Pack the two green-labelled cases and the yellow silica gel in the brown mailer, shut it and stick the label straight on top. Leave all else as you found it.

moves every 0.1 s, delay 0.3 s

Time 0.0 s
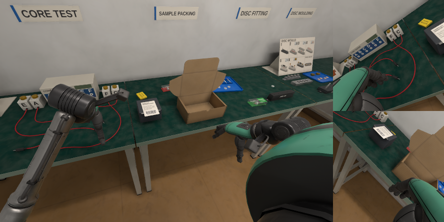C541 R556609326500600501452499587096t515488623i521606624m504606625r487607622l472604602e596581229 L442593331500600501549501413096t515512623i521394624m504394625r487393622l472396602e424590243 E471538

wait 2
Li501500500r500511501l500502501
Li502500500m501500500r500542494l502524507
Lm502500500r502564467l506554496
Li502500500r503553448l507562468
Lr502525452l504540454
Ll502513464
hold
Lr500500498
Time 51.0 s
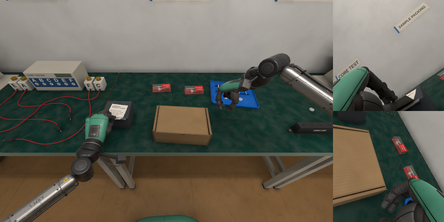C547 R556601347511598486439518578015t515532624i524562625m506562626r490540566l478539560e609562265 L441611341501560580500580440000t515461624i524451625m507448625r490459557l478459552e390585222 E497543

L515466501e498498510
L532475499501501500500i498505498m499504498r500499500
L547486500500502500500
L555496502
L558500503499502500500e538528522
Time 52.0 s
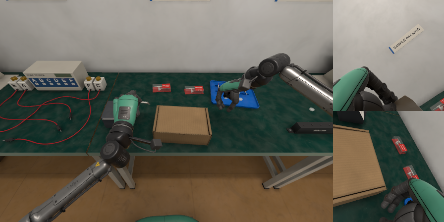C547 R556601347511598486439518578015t515532624i524562625m506562626r490540566l478539560e609562265 L473590345503555583497584445000t515461624i524452625m506448625r490457556l478458551e404595235 E497543

L557501502498502500500e545508517
L555500502e544503516
L545501501
L533500501500501500500
L518500501
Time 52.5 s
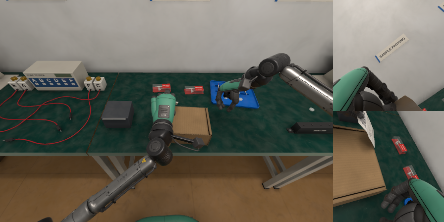C547 R556601347511598486439518578015t515532624i524562625m506562626r490540566l478539560e609562265 L502591346505557582496582443000t515461624i524452625m506448625r490457556l478458551e427602244 E497543

hold
hold
hold
hold
hold
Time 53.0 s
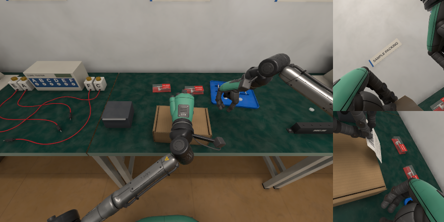C547 R556601347511598486439518578015t515532624i524562625m506562626r490540566l478539560e609562265 L514591346506557582495582443000t515461624i524452625m506448625r490457556l478458551e439602248 E497543

R489503501 L500503497499497497500t503489496i499503499m500505497
R476506503 L500507495499493494500
R463510504 L500510493499489492500
R458511505 L500511493500488492500
R462510504 L500514493500491494500t502490497i498506498
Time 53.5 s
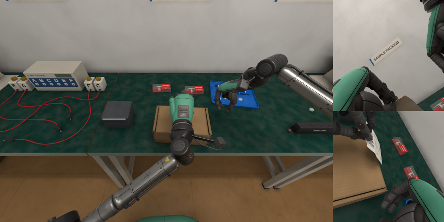C547 R553602348510598486439518578015t515532624i524562625m506562626r490540566l478539560e608562266 L514592346506558582499582442000t515461624i524451625m507448625r490457556l478458551e440603247 E497543

R472506503 L500515493500495496500
R485503502 L499515491
L499514489
L499514488
L500514487
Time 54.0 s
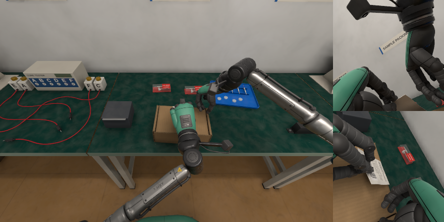C547 R536606350511598486439518577015t515532624i524562625m506562626r490540566l478539560e599568273 L514599342500558582516581443000t515461624i524451625m507448624r490457556l478458551e446604243 E497543

L499514487
L499513488
L499513489
L499512489
L499508493
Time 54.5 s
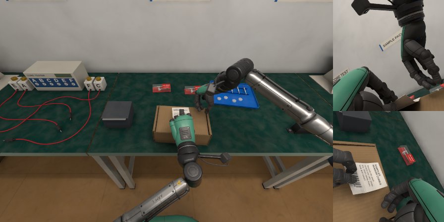C547 R536607350510598486439518578015t515532624i524562625m506562626r490540566l478539560e598569274 L513606336500558582516581443000t515461624i524451625m507448624r490457556l478458551e444605239 E497543

hold
hold
hold
L501492506
L501484513
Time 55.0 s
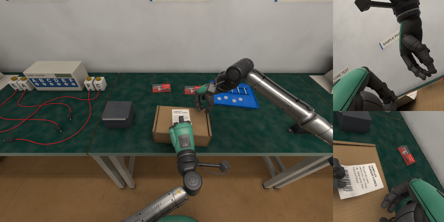C547 R536607350510598486439517578015t515532624i524562625m506562626r490540566l478539560e598569274 L513610333500558582516581443000t515461624i524451625m507448624r490457556l478458551e443605236 E497543

L501478517
L501478518
L502477517
L502477515e506497514
L501477511
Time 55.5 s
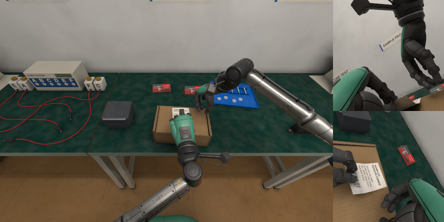C547 R536607350510598486439517578015t515532624i524562625m506562626r490540566l478539560e598569274 L514604338500558582516581443000t515460624i524451625m507448624r490457556l478458551e444605239 E497543

L500479508
L500487504
hold
L500499500
hold
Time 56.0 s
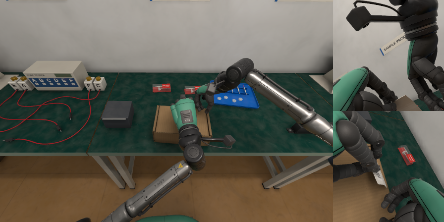C547 R536606350510598486439518578015t515532624i524562625m506562626r490540566l478539560e598569274 L514593344500558582516581443000t515461624i524451625m507448624r490457556l478458551e448603244 E497543

L500500500
L499505498500503500500t503490496i498504498m499505498
L497510496500507500500
L496515494500507500500
L497516493500505500500
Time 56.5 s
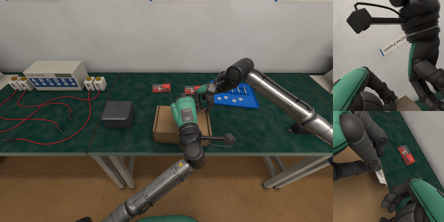C547 R536606350510598486439517578015t515532624i524562625m506562626r490540566l478539560e598569274 L514592344500558582516581443000t515460624i524451625m507448624r490457556l478458551e448603244 E497543

L499516491
L500515490t503488496i500502499m499504498
L500514489
L499514488
L498514488
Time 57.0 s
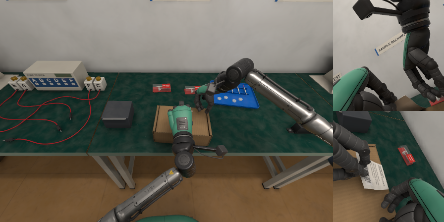C547 R536606350510598486439518578015t515532624i524562625m506562626r490540566l478539560e598569274 L513600340507558581511581442000t515462624i523452625m506449624r490457556l478458551e441604242 E497543

L498514489
L499513489
L499512490
L500507493
L500503497
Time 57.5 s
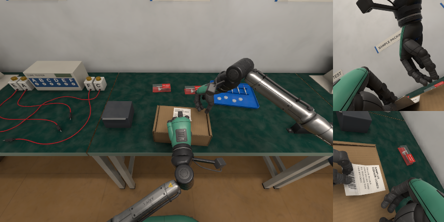C547 R536606350510598486439518578015t515532624i524562625m506562626r490540566l478539560e598569274 L513607335507558581511581442000t515461624i523452625m506449625r490457556l478458551e439605237 E497543

hold
hold
R489502501500502500500
R477504503500503500500
R467507505500503500500
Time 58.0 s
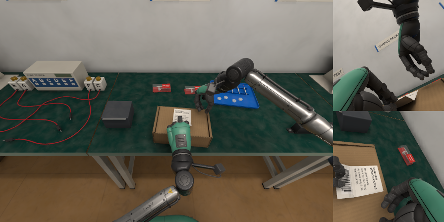C547 R536606350510598486439518578015t515532624i524562625m506562626r490540566l478539560e598569274 L513610332507558581511581442000t515462624i523452625m506449625r490457556l478458551e438605236 E497543

R467508506500503500500e479505514
R475511503
R487512501501502500500
R495513499
R498511499
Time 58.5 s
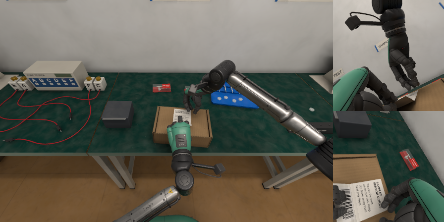C547 R524610352510598485443518580015t515532624i524562625m506562626r490540566l478539560e591571279 L513610332507558581511580442000t515462624i523452625m506449625r490457556l478458551e438605236 E497543

R500509499
Ri500503501
Ri500504502 Lt502488496i500501500
Ri500505502m501503501
Ri501506502m501504501 Lt501491497m500503499
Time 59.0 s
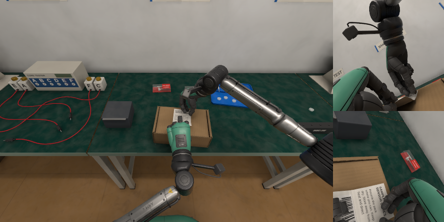C547 R521613353509599487444516581012t515532624i523558624m506560625r490540566l478539560e588573280 L513610333507558581511581442000t515462624i523452625m506449625r490457556l478458551e438605236 E497543

Ri501507502 Lt500497499i499501499m500501499
Ri502508502 Lt500501500i499501500m500500499
Ri502508502m500504502 Lt500502500i499499500m500499500
Ri502509502 Lt500502500i500498501m500498500
Ri502509502 Lt500503500i500497501m500497500
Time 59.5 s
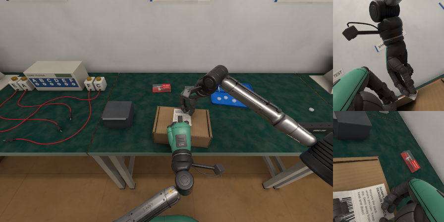C547 R521613353509599487444516581012t515532624i523558624m507561624r490540566l478539560e588573280 L513610333507558581511581442000t515461624i524451625m506448625r490457556l478458551e438605236 E497543

Ri502510502m500504502 Lt500506500i500493501m500494500r500501501l500501501
Ri502510503 Lt501509500i499492499m500492500r500501504l500500503
Ri502511503 Lt501509500i500490499m500494501l500501503
Lt501508500i501493499m500496501r500501507l501502506
Li501494500
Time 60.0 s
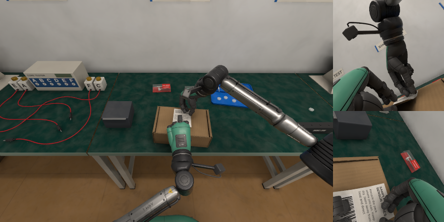C547 R521613353509599487444516581013t515532624i523559624m506561624r490540566l478539560e588573280 L513610333507558581511581442006t514467624i523447626m506443624r490458557l478459552e438605236 E497543

Ri502512503m500504503 Lr500501505l500500503
L500499499r500500502l500500502
Ri503513503 L498497494499502502500t500497501r500500502
L497495489498503504500t500494501
R501509499498500499500m500504502 L498494486496504504500t500493500l501500501
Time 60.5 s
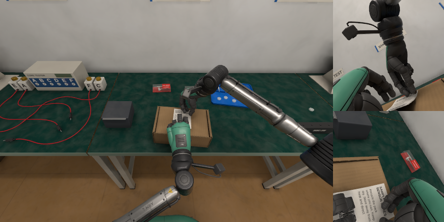C547 R521613353509599487444516581013t515532624i523560625m506562625r490540566l478539560e588573280 L513610333507558581511581442022t515475624i524438626m506438625r490460564l478461558e438605236 E497543

Ri502513503 L498494489493504505500
L500493499489504505500e498500501
L501492512485504505500
Ri503513503 L503495523482505505500
L504501528480505505500
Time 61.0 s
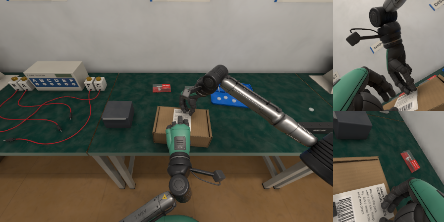C547 R521613353509599487444516581014t515532624i523561625m506562625r490540566l478539560e588573280 L512607327507564576502577436016t515469624i523438626m506438625r490460566l479461559e434605233 E497543

L503509524484503504500
L502515517490501502500
Ri503514502 L500517508495500501500
L500514503
L500509501
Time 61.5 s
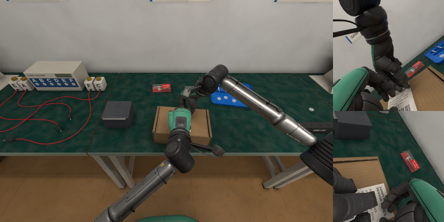C547 R521612353509599487444516581014t515532624i524561626m506562626r490540566l478539560e588573280 L513609336506583555492555417016t515469624i523438626m506438625r490459566l479461560e440604241 E497543

R501509499i503514502 Lt500502501
Lt500504502
Ri502513502 Lt500506502
R501509498m501502501
R500508489 Lt500508502
R499506480i502511502 L498503502
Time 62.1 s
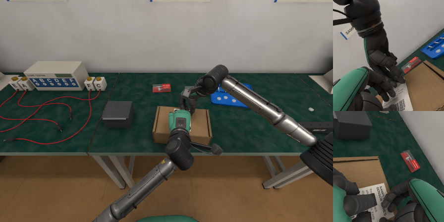C547 R521612353509599487444516581016t515532624i524563625m506563626r490540566l478539560e588573280 L513612337505585553491553416012t515465623i523438626m506438625r490459566l479461560e441604242 E497543

R497507472i502508502m500501500 L494495499t500509502
R497508469i502504501m500498499 L487484495t500511502i500498500m500498500e485499504
R498509467i501500501m499497499 L474476494t499515500i500492500m500492500e470496509
R497509467i501497500 L461475496t500511499i500487500m500487500e462495506
R493510472i501494500 L452479500t500510499i500485500m500485500e460494498
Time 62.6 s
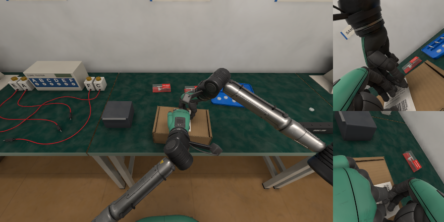C547 R520612347509599488444515582021t515532624i524571627m507565627r490540566l478539560e591573277 L512611337505585553491553416015t516468625i523438626m506438625r490459566l479461560e440604241 E497543

R487508481i500493499 L450484503e460493494
R482507491i500494499 L449487504e459490493
R480506500i500496500 L451488504
R486504512 L459490504
R495502522 L471493503
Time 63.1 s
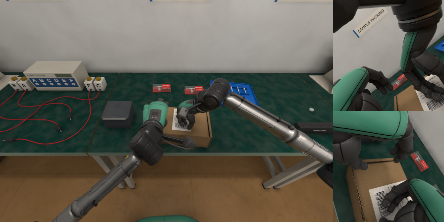C547 R516613334509599487444516582016t515532624i524563626m506562626r490540566l478539560e594575272 L491600336505585553491553416049t515485625i524421626m506421625r490459566l479461560e423602242 E497543

R502502528i501506502m501503501 L485496502
R505502530i501507501m501503501 L495498501
R505502530i501508501m501504501
R506500529t500498500i501511501m500506501
R511487523t500492500i502517501m500513501
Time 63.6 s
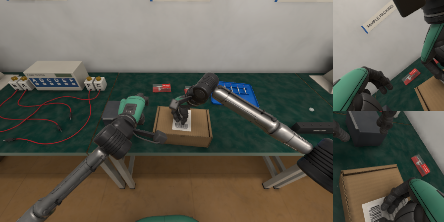C547 R512613343509598486444517581011t515532624i523557625m506560625r490540566l478539560e588576278 L476596337505585553491553416050t515486625i524421626m506421625r490459566l479461560e409597239 E497543

R518474516t500487500i502523500m500519500
R531468504t500484500i500518499m500516499
R543472493i499507500m500508500
R552478486i498499500e539485479
R553482484e540483475
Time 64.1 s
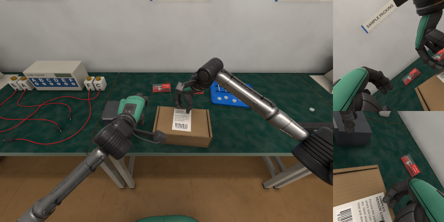C548 R518606353510598485444518581038t515523624i526577625m507575625r490540566l478539560e585572282 L475596336505585553491553416050t515486625i524421626m506421625r490459566l479461560e409597239 E497543

R551485484
R545488486
R535490489
R525493492
R513496496
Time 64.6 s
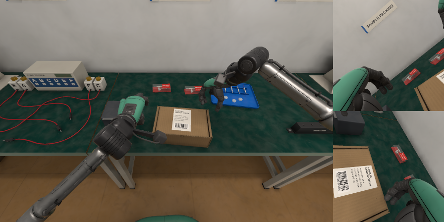C547 R540597347510599486444517581050t515514624i524579625m507580625r490540566l478539560e602565272 L475596337505585553491553416050t515486625i524421626m506421625r490459566l479461560e408597239 E497543

hold
hold
hold
L500500500
hold
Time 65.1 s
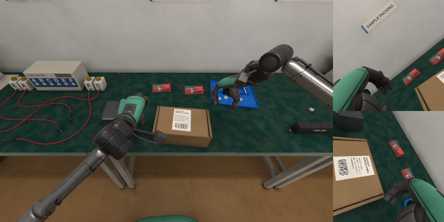C547 R551594344510599486444517581050t515514624i524579625m507580625r490540566l478539560e609560265 L475596337505585553491553416050t515486625i524421626m506421625r490459566l479461560e408597239 E497543

hold
hold
hold
hold
hold
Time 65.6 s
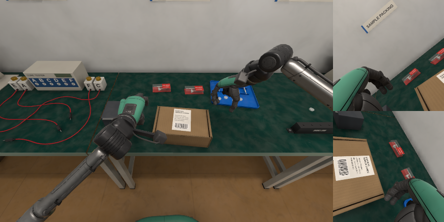C547 R551594344510598486444517581050t515514624i524579625m507580625r490540566l478539560e609560266 L475596337505585553491553416050t515486625i524421626m506421625r490459566l479461560e408597239 E497543

hold
hold
hold
hold
hold
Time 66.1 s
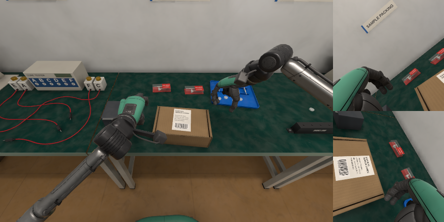C547 R551594344510598485444517581050t515514624i524579625m507580625r490540566l478539560e609560266 L475596337505585553491553416050t515486625i524421626m506421625r490459566l479461560e408597239 E497543

done
